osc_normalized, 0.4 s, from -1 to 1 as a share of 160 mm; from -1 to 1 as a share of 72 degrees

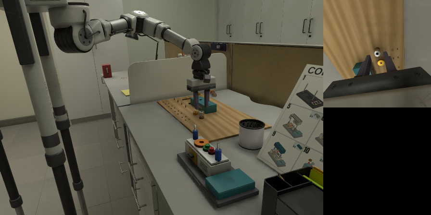R 697 -74 68, 0 0 -100, -100 0 0, 35. Base. Camera 263 -887 382, 28 90 -32, 94 -32 -7

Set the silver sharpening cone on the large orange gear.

[-0.001, 0.002, -0.131, 0.000, 0.000, 0.000, 0.36, 0.000, 0.000, 0.000]
